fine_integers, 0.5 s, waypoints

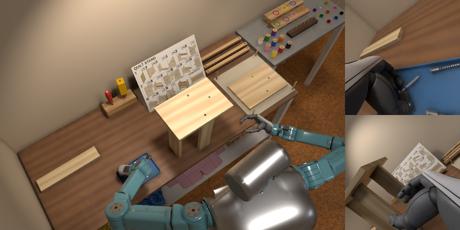R 422 -173 1042, 0 100 4, 100 0 -2, 38, tips 15 20 124, 21 73 125, 4 73 125. L 465 441 820, 0 0 -100, -57 -82 0, 6, tips 17 -32 107, 18 -62 108, 6 -44 74. Base. Camera -157 383 2397, 48 -16 -86, -34 -94 -2
42208,-17283,104229,-11873,-11652,-12203,3816,1502,2018,12392,2097,7340,12544,394,7327,12502,46528,44088,81991,-29954,9386,-16,604,1744,-3184,10674,1783,-6215,10770,613,-4362,7431,0,0,0

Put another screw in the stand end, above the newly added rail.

42215,-17275,104228,-11873,-11652,-12203,3833,1476,1960,12427,2051,7346,12541,412,7346,12525,46526,44095,81892,-29958,9381,-11,0,1744,-3680,10674,1818,-5421,10776,604,-4378,7479,16,-10,1
